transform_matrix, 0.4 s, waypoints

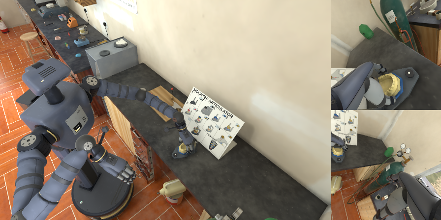R 472 -189 1169, 0 0 -100, 100 0 0, 96, tips 15 -12 123, 21 106 124, 4 106 125, -13 107 122, -28 104 102. L 688 190 892, 0 0 -100, -78 62 0, 61, tips 16 -6 125, 24 -80 126, 7 -85 125, -10 -43 56, -22 -42 50. Base. Camera 780 -496 1973, -21 65 -73, 95 30 -1
right matrix: 0.000 1.000 0.000 0.472 1.000 0.000 0.000 -0.189 0.000 0.000 -1.000 1.169; gripper: 0.096; thumb: 0.015 -0.012 0.123; index: 0.021 0.106 0.124; middle: 0.004 0.106 0.125; ring: -0.013 0.107 0.122; little: -0.028 0.104 0.102
left matrix: -0.620 -0.785 0.001 0.688 -0.785 0.620 -0.001 0.190 0.000 -0.001 -1.000 0.892; gripper: 0.061; thumb: 0.016 -0.006 0.125; index: 0.024 -0.080 0.126; middle: 0.007 -0.085 0.125; ring: -0.010 -0.043 0.056; little: -0.022 -0.042 0.050
base: 0.000 0.000 0.000

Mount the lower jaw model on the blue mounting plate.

left matrix: -0.619 -0.785 -0.001 0.688 -0.785 0.619 0.001 0.191 0.000 0.002 -1.000 0.901; gripper: 0.070; thumb: 0.016 -0.001 0.124; index: 0.024 -0.085 0.126; middle: 0.007 -0.089 0.125; ring: -0.011 -0.044 0.055
